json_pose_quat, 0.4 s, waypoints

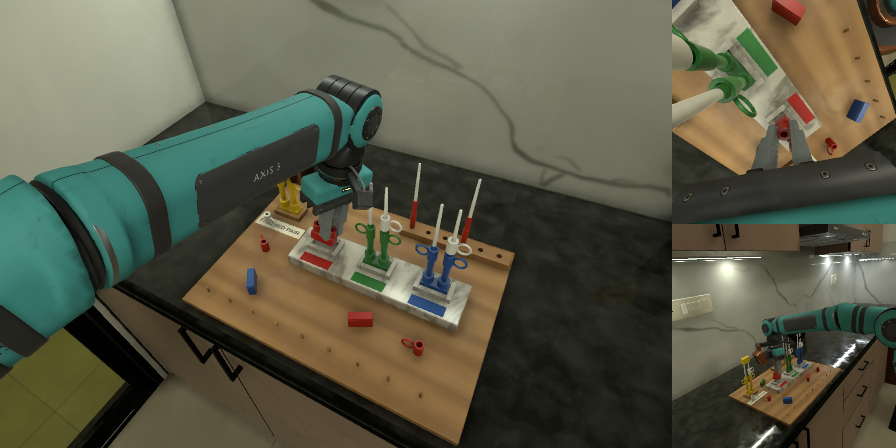R 729 -243 86, -11 14 -99, -74 65 17, 17. Camera 286 -381 587, 66 19 -72, 22 -97 -6
{"arm": {"position": [0.729, -0.243, 0.086], "rotation": [0.021, 0.412, -0.907, -0.084], "gripper": 0.017}}

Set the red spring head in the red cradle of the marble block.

{"arm": {"position": [0.730, -0.243, 0.079], "rotation": [0.023, 0.415, -0.905, -0.088], "gripper": 0.000}}
